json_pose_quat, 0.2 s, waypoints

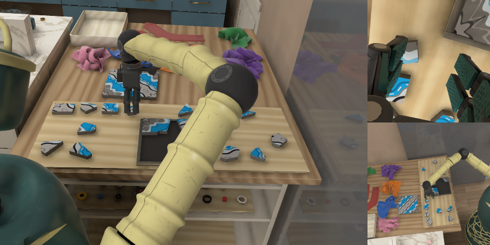R 659 277 896, -1 0 -100, -75 -66 1, 64. Base. Camera -63 -492 1615, 64 47 -60, 63 -77 6
{"arm": {"position": [0.659, 0.277, 0.896], "rotation": [0.002, 0.912, -0.410, -0.003], "gripper": 0.064}, "base": [0.000, 0.000, 0.000]}

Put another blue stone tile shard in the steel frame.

{"arm": {"position": [0.634, 0.361, 0.889], "rotation": [-0.001, 0.914, -0.405, -0.001]}, "base": [0.000, 0.000, 0.001]}
